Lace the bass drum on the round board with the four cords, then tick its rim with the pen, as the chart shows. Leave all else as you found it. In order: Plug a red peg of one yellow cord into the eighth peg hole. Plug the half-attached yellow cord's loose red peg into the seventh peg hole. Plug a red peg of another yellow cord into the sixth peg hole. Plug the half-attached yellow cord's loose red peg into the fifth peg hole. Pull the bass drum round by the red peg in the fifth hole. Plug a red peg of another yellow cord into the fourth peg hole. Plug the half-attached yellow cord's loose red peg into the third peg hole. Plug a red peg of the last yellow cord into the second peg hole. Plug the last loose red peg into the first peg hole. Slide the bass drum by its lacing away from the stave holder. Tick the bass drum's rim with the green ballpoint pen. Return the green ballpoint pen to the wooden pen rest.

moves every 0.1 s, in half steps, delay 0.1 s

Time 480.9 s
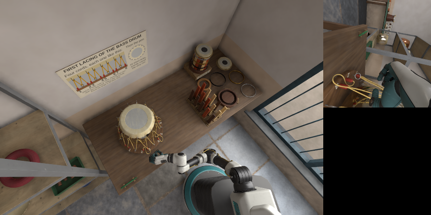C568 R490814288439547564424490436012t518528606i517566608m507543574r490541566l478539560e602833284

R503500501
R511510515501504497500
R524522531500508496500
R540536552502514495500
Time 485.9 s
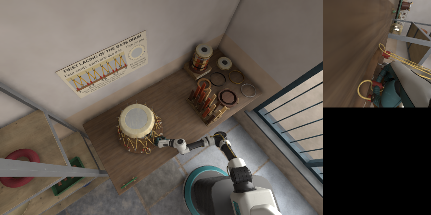C568 R499843322451550572417500444001t518535606i518558608m506544569r490540561l479539555e621814312

hold
Rm500500497r500501498l500501498
R502498499
R498500496500502500500
R495500489500504500500i504482488m500501498r500501499l500501499
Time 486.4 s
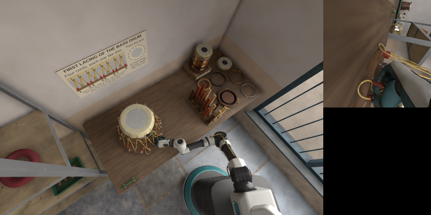C568 R499843322452550572417500444001t518535606i518558608m506544565r490541557l479540552e621815311

R489502481500506500500
R485502470500510500500
R476502460498512501500r499501499l500501499
R470500452499512503500
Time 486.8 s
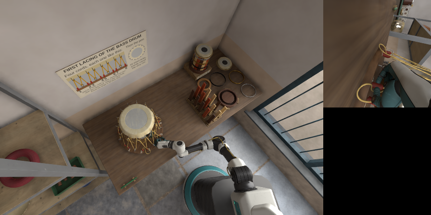C568 R498843320457550576413501450003t515533607i519556608m506545563r490542557l478541551e617824302

R467500449499512503500
R467498449498514501500
R468498451498516501500t505520487
R468498451498514501500
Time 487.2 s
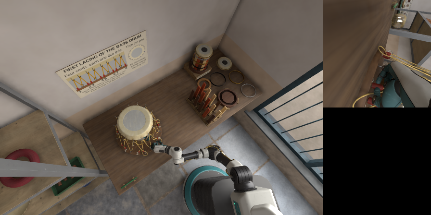C568 R492843312464550579409501458003t515533607i519556609m506545563r489542556l478542551e608834286

R468500451501514502500
R466498452501514502500
R466498452498516501500
R467498453498514501500
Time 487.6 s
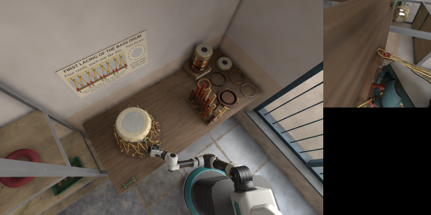C568 R487843305472549582405501468003t515533608i518556609m506545563r489542556l478542551e598837271

R467498453498514501500
R468498455501514502500
R465498454501514502500
R463498455498514501500
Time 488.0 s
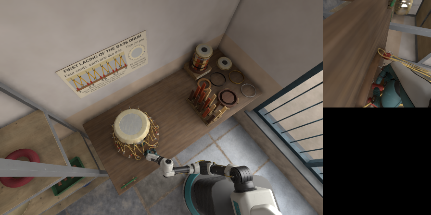C568 R481843298480549585403500477003t515533608i519556609m506545563r489542556l478542551e590837260

R463498455498514501500t505524484i505481486
R462498458500514500500i504484489
R460494467501514502500t503519489i502489494r500501500
R462494473500514500500
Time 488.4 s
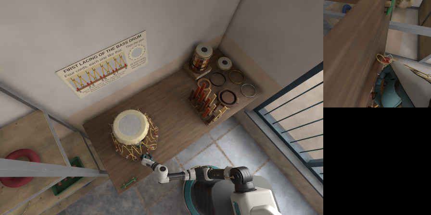C568 R474844290489549586401500487000t517540604i520549605m507544561r489543556l478542551e580833250

R472494480500510500500t503517490i503487491
Rt503518489i503486490
Ri503485490
hold
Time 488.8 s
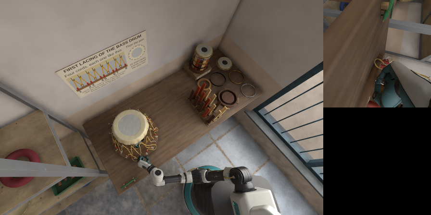C568 R471844288493550587400500491000t517541605i520549606m507545563r490543556l478542551e576830248

Rt503513491i503489492m500501498r500501498l500501499
Rt502509494i502493495m500501497l500501498
Rt501504497i501498498r500501498
Rt501499500i500503501r500501498l500501499
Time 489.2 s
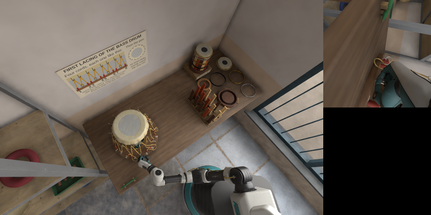C568 R471844288493550587400500491000t516540605i520550606m507546560r490544554l478543549e576831248

Rt501499500m500499502r500499501l501499502
Ri500502501m500498505r500498503l501498503
Rm500498506r500498505l501498504
Rt502507495i502494496m500499505r500499504l501499504
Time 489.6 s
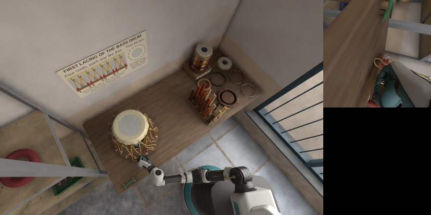C568 R471844288492550587400500491000t517539605i520552607m507544564r490542557l478541552e576831248

Rt503514490i503488491m500500502l501500502
R503496497t502512492i501489492m500500501
R508496494500498500500t501502497i499498497m500500503r500500502l500500502
R514494492500492500500t501491501i499512502m500500506r500498504l500500503
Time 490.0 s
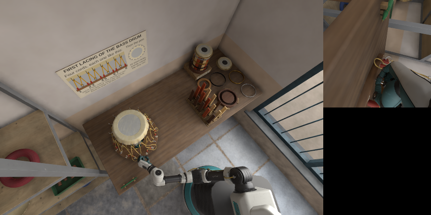C568 R471844287492550586400500491000t516540604i520551605m507544567r490542560l479541554e576831247

R521492489500488500500t501485504i499517503r500499503l501498505
R530492494500482500500i497516504m500500505r500500502l501498503
R536492502500474500500t500493501i498507501r500500502l500499503
R538494512500470500500t500499499i499501500r500500502
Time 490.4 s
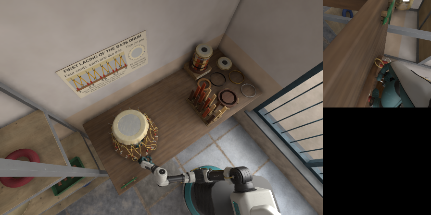C568 R476843287481550585402500478014t517527607i518567608m507544574r490541564l479539559e585835250

R534494518500472500500t500501499r500500502l500500501
R524496520500476500500t500501500i500499500r500500502
R512496523500482500500t500501500
R505496522500488500500i500499500
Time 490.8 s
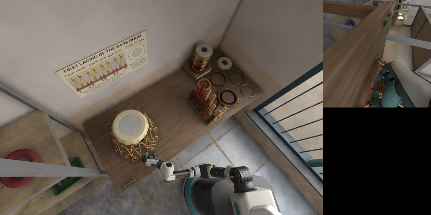C568 R480843291467550580408500462013t517528606i518566608m507544574r490541566l479539560e593838259

R503496516500492500500t500501500
R503498507t500501500
Rt500502500i499499500
R502496499
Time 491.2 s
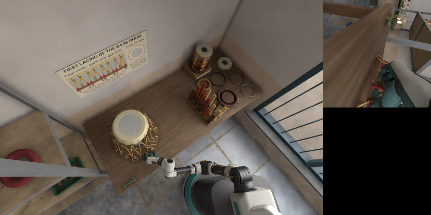C568 R480843293464550579409500458010t517530606i517565608m507544574r490541566l479539560e595838263

Rt500501500
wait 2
R499496503
R496496506
R494496511500498500500
R495498513
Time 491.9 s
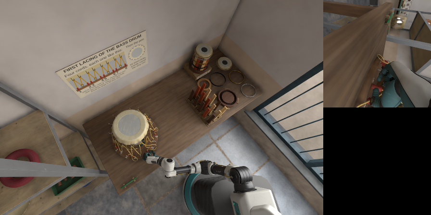C568 R479843294464550579409500458010t517530606i517565608m507544574r490541566l479539560e594838264

R495498513
R496496511499500503500
R495496509
R498496510
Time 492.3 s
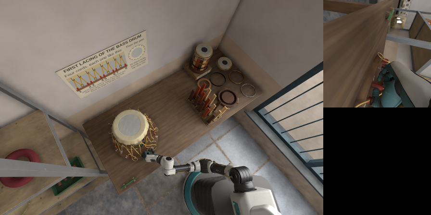C568 R478843297463550578409499458010t517530606i517565608m507544574r490541566l479539560e593837266

R497496508
R498496505
R501496502
hold
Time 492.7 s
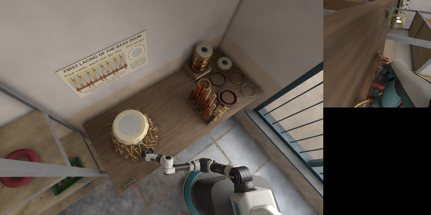C568 R477843298463550578409499458009t518530606i517565608m507544574r490541566l479539560e593837267

hold
Rt500499501m499500500
hold
Rt500504501i501495500
Rt500504500
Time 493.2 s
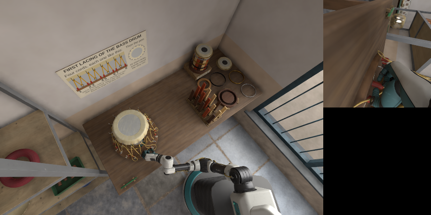C568 R477843298463550578409499458008t518531606i518564608m506544574r490541566l479539560e593837267

Rt500504500i501495500
Rt499498500i500495500
R500496500t500497500i500495500
Rt500500499i500497499
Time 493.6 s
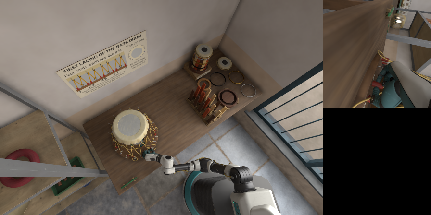C568 R477843298463550578409499458005t518532607i518559609m506543574r490541566l479539560e593837267

Rt501511495i502490494m501500498r500500498l500500498
Rt502519490i504484489m501500497r500500497l501500497
Rt502522488i504481487
Rm500500497r500500497l501501497
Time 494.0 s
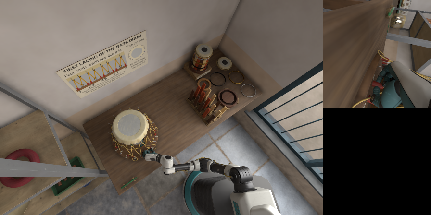C568 R477843299463550578409499458001t518535605i519557607m507543571r490541564l479539557e593836267

Rm500500497r500500497
Rm500500497l500500498
Ri504481487m500500497r500500497l500500498
hold
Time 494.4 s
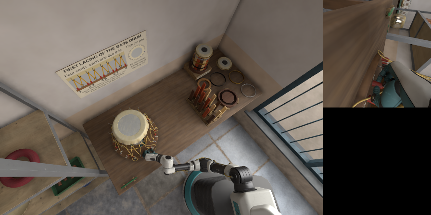C568 R477843299463550578409499458000t518535606i519557607m507544567r490540561l479540555e593836267

Rm500500497r500501497l500501498
R501498497
R498498496
R495500493500502500500i504480487m500501498r499501498l500501498
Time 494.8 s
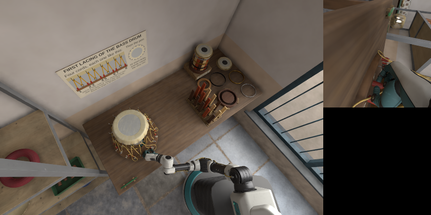C568 R477843298463550578409499458000t517535606i519557607m507544565r490541558l479541553e593836267

R489500490500504500500
R486500487500506500500
R479500483500508500500t504522487i504481487m500501499r500501499
R475500478500510500500
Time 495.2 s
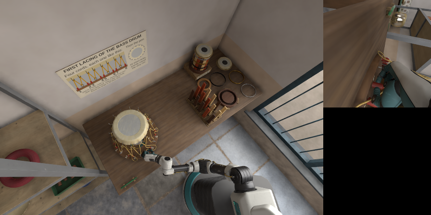C568 R476843297466550580408500461002t516533607i519555607m507545563r490542556l478541551e589836264

R471500473498510501500
R468498470498512501500
R466500467500512500500t505524485i504482486
R467500464500512500500
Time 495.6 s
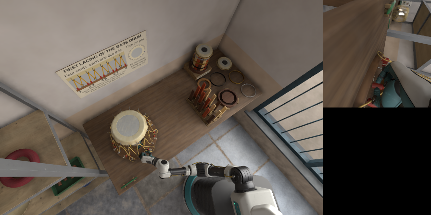C568 R471843294473549583405500469002t515533608i519555608m507545562r490543556l478541551e583834257

R467500464498512501500
R469500463498512501500
R470500465498512501500
R470500467498512501500
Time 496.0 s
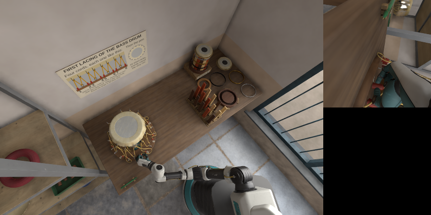C568 R465843289480550584403500477002t514533608i519555609m507545562r490543556l478541551e575830251

R474500470500510500500
R475500474500508500500
R479500476498506501500
R482502479498504501500
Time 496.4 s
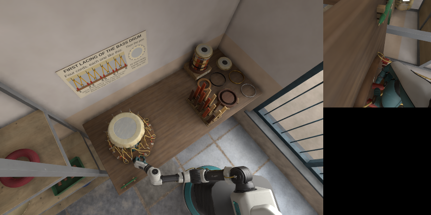C568 R461843286485550586401500483002t514533608i519555609m507545562r490543556l478541551e570826247

R488504481
R492508486
R494510487
R497512488
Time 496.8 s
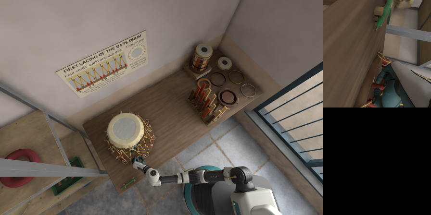C568 R460844285486549586401499484002t514533608i519555609m507545562r490543556l478541551e568825247

hold
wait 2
R500510491t504515492i502488492
R504506494t500501499i500499499
R507502497499502498500t500498500i499502500
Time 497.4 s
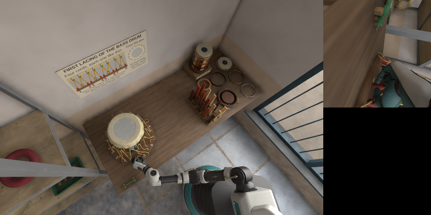C568 R460844285486550586401499484003t513533608i520555609m507545562r490543556l478541551e569825247

R511496500t501495500i499504499
R510488502t502493499i499510499m500499502r500499502l500499501
R510480502t503494499i499508499m500498507r500499504l500499503
R507474501t503500499m500498507
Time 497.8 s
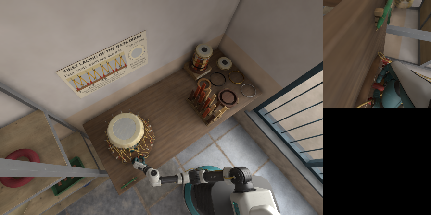C568 R461843285487550586401500485013t514526607i518564608m507544565r490542558l478541552e570826247

R504472498t503503499m500499507r500499506l501499506
R502470499m500500505l500500504
R504470498m500500504r500499505l500500503
R502472499r500500502l500500502
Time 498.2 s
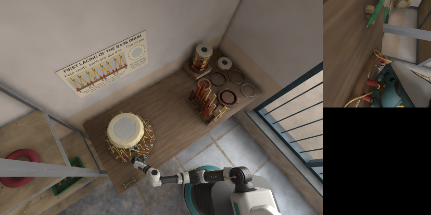C568 R462838286487550586401500485010t517529606i518565608m507543573r490541564l478540557e569826247

R501478497i500499500r500500502
R502486499
hold
Rl501499501
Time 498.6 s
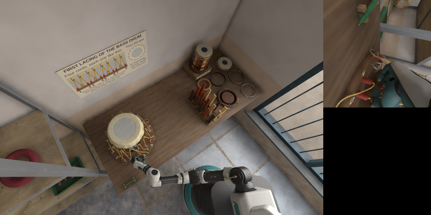C568 R462835286487550586401500485010t517529606i518564608m507543573r490540566l479539559e569825247

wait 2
Rt500505500i501495500
hold
R500494500i500495500
Rt500502500i500495500
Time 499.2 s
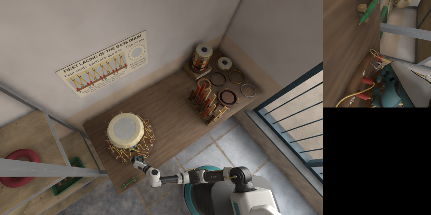C568 R462835286487550586401500485003t517534606i518560608m507543574r490540566l479539559e569825247

Ri500495500
Rt500497500i501495500m499501501
Ri501495500
Rt500501499i500499499
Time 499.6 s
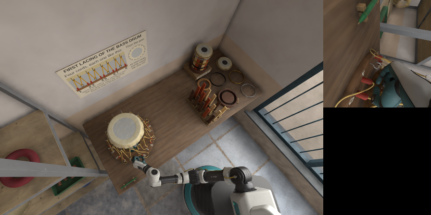C568 R462835286487550586401500485002t517532606i519554608m506544574r490540566l479539559e568825247

R503500497t501509496i501494495m500500498r500500498l500501498
R503502497t500504500i500498500m501500500r500500501l500501500
R501506497t500503501r500500501l500500501
R502506499t500502502m500500501r500500501
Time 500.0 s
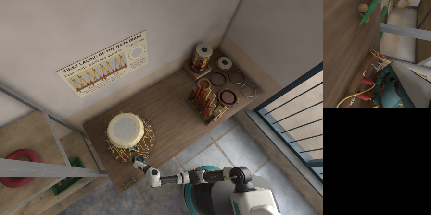C568 R462836286487550586401500485000t518537606i519551607m507543574r490540566l479540559e569825247

R502508499t500503501i501496500
R502510499t500504500
R502512499t500505500i500497499
R503518501i500498499
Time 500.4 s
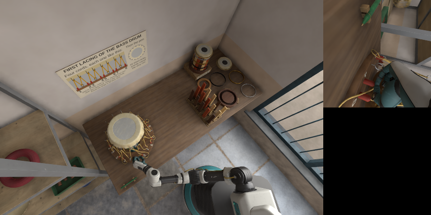C568 R461837286487550586401499485000t517539607i520549608m506543574r490540566l479539560e569825247

R503520501t500506499
R503524501
R503528501
R503534501t500506499
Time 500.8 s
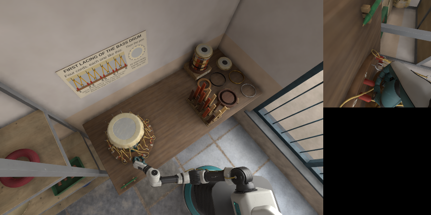C568 R461837286486549586401498485000t517540608i520550607m506543574r490540566l479539560e569825247

hold
R498500501500500500500
R500500500498500496500t501505496i500496498l500500499
R500502500501500497500t502513491i502489492m500500498r500500497l500500498
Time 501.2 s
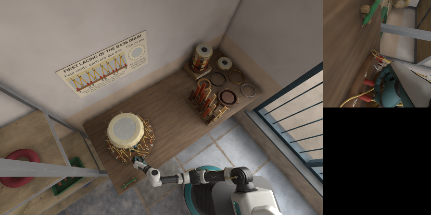C568 R461837286486550585401499485000t517540608i519551608m506543574r490540566l479539560e569825247

Rt504520486i504483487m500500497l501500497
R504500498t504521486i505482486m500500497r500500497
Ri504482486m500500497r500500497l501501497
R502496499t504521485i505481485m500500497r500500497
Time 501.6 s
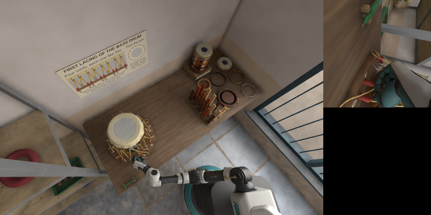C568 R461837286486550586401499485000t517542606i519551608m506544571r490540563l479539557e569825247

Rm500500497r500500497l500500498
Rm500500497r500500497l500500498
Rm500500497l500500498
Rm500500497r500501497l500501498
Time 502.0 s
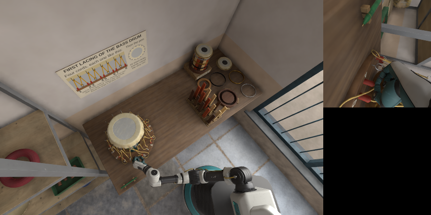C568 R461837286486550586401499485000t517542606i519550608m507544567r490540559l479540554e569825247

R502496499m500500497l500501498
hold
Rm500501498r499501499l500501499
Rl500501499
Rt504519486i504483486
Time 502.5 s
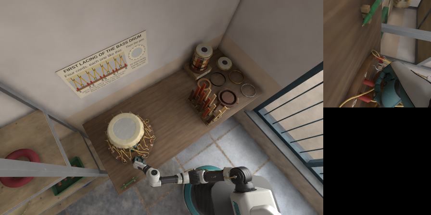C568 R461837286486550586401499485000t517541606i519550608m507545563r490542557l478542551e569825247

Rt502508494i502493493m500499503r500500502l501499502
Rt501495500i499508499m500499507r500499506l500499503
Rt500488500i498514500m500499509r500499505l500498505
Rt500487502i498513501
Rt500491501m500500505r500500502
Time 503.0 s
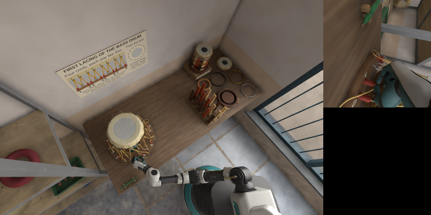C568 R461837286486550586401499485006t517532606i518562607m507543572r490541562l478540556e569825247

Rt500497500r500500502l501500502
hold
R504496498r500500502l501500502
R506496498499500498500r500500502l500500502
R508492494498500496500
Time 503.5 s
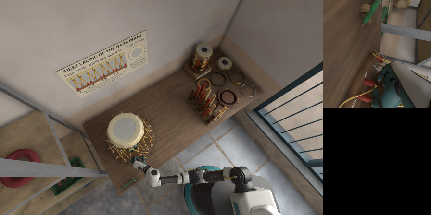C568 R461837286486550586401499485010t517529606i518565608m507543574r490541564l479539558e569825247

R507488486
R509486481
R513486479
R520490487
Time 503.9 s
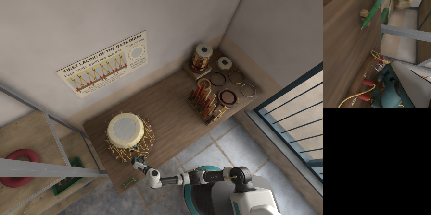C568 R463836283487550585401501485010t517529606i518565608m507543574r490541566l478539559e570826244

R529492501
R532496514
R531496521
R522498525
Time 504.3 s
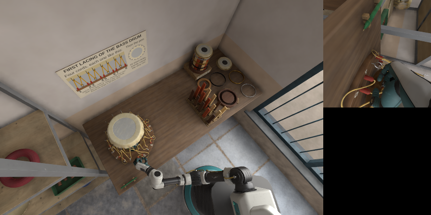C568 R468835284487550585401500485010t517529606i518565608m507543574r490541566l478539559e574829246

R511496526
R501498523
R499496518
R498496512
